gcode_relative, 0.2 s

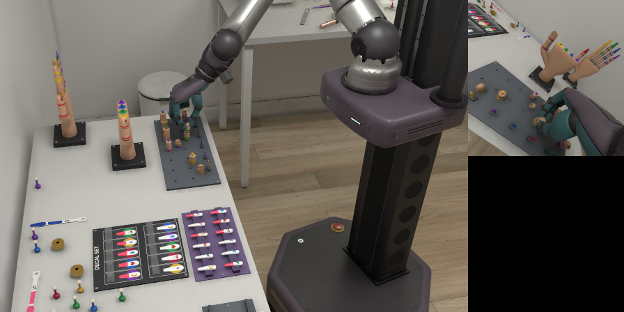R 464 -226 820, 0 0 -100, 98 -18 0, 5, tips 15 36 124, 24 56 125, 6 56 125, -9 41 58, -21 41 53. Base. Camera 922 966 1629, -37 -72 -58, -90 44 1

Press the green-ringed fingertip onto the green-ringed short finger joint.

G91 G1 X-0.1 Y0.4 Z-4.3 A0.0 B0.0 C0.0 S0.0
M100 (thumb) 0.0 1.0 -0.6
M100 (index) 0.2 -1.9 -0.4
M100 (middle) 0.3 -1.5 0.1
M100 (ring) -0.9 0.6 0.6
M100 (little) -0.4 1.1 0.4
